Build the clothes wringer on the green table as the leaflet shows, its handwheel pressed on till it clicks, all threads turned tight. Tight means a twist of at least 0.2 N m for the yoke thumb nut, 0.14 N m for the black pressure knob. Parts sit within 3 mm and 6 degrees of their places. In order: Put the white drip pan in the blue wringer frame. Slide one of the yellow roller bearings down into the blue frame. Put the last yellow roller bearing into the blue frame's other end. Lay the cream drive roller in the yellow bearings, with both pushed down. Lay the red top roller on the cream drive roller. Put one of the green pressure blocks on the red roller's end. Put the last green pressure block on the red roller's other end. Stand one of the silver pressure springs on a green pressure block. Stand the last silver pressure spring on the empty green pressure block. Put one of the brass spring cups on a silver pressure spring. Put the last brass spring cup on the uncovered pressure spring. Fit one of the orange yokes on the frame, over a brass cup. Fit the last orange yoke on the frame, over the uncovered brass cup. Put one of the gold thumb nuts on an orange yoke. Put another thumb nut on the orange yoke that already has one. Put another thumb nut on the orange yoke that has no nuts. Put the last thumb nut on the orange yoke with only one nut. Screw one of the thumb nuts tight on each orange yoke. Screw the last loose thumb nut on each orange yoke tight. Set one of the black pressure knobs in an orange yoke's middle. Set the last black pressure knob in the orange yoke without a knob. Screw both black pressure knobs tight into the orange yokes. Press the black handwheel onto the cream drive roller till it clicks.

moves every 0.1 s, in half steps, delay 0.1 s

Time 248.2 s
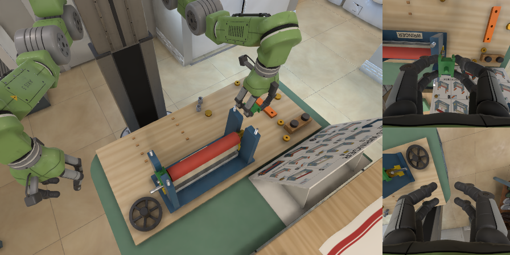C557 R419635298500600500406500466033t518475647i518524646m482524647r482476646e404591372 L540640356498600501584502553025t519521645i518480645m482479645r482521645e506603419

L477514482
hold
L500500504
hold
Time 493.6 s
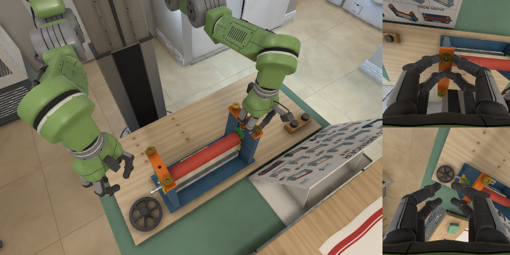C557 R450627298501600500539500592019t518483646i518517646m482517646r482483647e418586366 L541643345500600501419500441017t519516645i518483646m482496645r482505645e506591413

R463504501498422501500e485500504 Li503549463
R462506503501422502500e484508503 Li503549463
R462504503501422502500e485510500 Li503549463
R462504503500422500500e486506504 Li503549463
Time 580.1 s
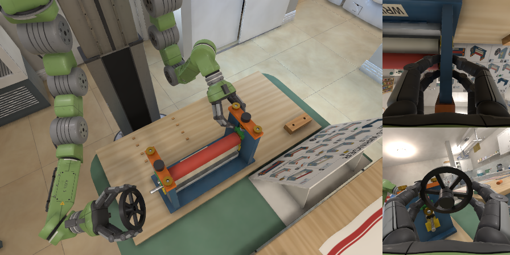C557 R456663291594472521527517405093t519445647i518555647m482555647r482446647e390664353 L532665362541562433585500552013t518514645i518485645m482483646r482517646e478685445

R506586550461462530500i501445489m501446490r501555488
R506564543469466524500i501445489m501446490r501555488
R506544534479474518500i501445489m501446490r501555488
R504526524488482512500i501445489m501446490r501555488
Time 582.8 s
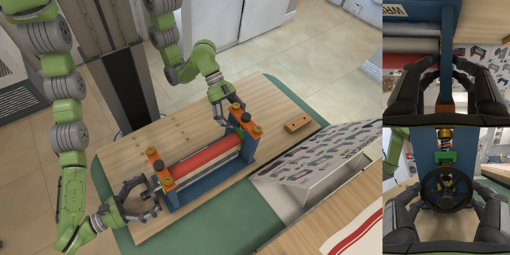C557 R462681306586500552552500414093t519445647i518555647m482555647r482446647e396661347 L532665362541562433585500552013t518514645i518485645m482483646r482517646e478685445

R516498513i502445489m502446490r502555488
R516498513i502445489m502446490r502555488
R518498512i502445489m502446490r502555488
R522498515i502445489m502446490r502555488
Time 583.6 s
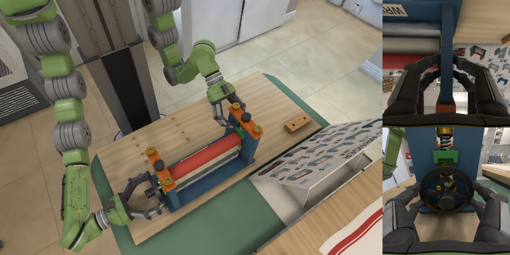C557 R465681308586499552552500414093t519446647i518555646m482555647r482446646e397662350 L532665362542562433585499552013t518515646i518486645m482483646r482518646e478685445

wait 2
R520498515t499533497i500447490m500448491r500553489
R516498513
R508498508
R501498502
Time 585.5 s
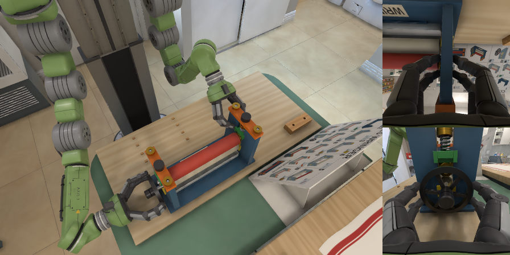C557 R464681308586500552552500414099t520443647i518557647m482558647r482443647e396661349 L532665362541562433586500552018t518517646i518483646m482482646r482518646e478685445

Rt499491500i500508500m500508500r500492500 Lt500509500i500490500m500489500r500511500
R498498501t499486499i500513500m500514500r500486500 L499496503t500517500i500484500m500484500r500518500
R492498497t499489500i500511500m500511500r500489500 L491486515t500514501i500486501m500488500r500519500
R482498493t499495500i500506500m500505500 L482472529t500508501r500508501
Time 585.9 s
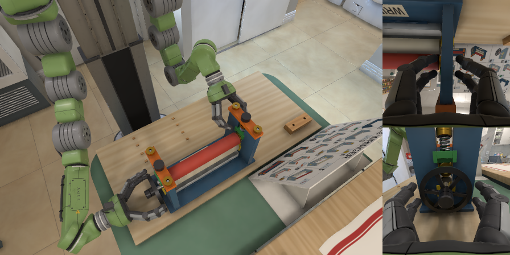C557 R464681307586499552552500414123t519430647i518569647m482571647r482431647e396661348 L531664362540562433586500552045t518531646i518470646m482468646r482533646e478684445

R468496486500504500500i500501500 L473460544r500501500
R456494480498510501500t500501500m500499500 L468454553r500497500
R451490478499520503500 L467450555r500497500
R448486476499528503500 L469450555
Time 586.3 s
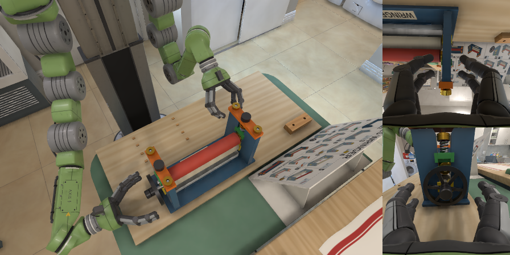C557 R456680302589500545545500411124t518430647i518570647m482570647r482430647e391662349 L525655372541562433586500552050t518533647i518467646m482467646r482534646e477682447

R448486476498534501500 L472456547
R450486476499534498500 L479466537
R459488481501528497500e484516524 L488482523e486480519
R470492487501518497500e486514523 L497494508e487488516
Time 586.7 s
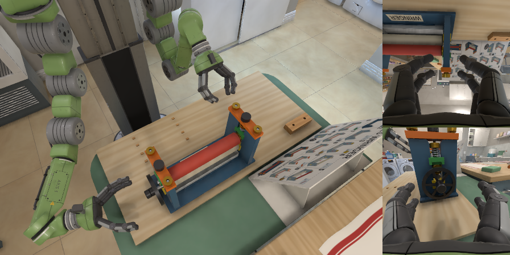C557 R445677297597500524524500403124t519430647i518570647m482570647r482430647e385667358 L521648380540562433586500552050t518533647i518467646m482467646r482533647e475678450

R485498496501510497500e493510514
hold
hold
hold
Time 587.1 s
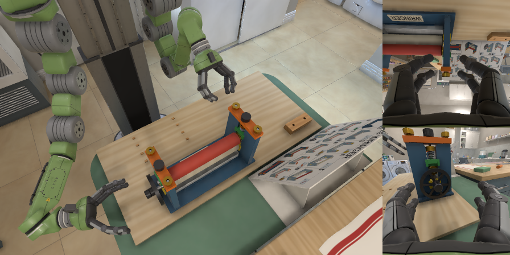C557 R444677295598499519519500402124t519430647i518570647m482570647r482430647e384669360 L521648380540562433586500552050t518533647i518467646m482467646r482533647e475677450

hold
hold
R502496504
hold
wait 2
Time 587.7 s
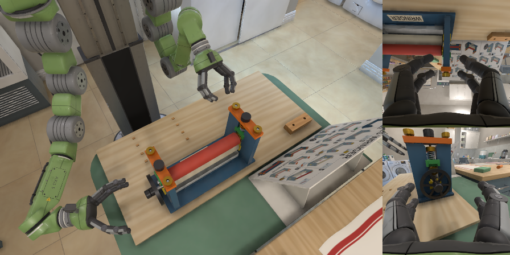C557 R444677296598499519519500402124t519430647i518570647m482570647r482430647e384669360 L521648380540562433586500552050t518533647i518467646m482467646r482533647e475677450

hold
hold
hold
hold
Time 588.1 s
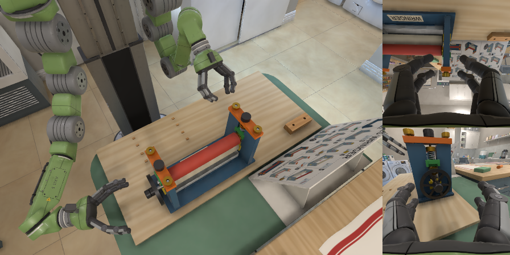C557 R444677296598499519519500402124t519430647i518570647m482570647r482430647e384669360 L521648380540562433586500552050t518533647i518467646m482467646r482533647e475677450

hold
hold
hold
hold
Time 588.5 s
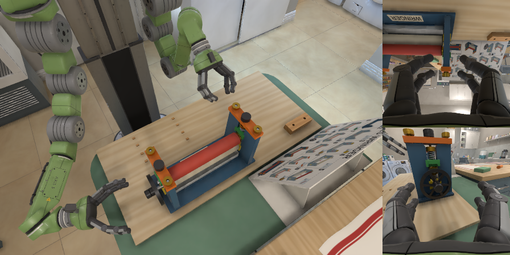C557 R444677296598499519519500402124t519430647i518570647m482570647r482430647e384669360 L521648380540562433586500552050t518533647i518467646m482467646r482533647e475677450

done
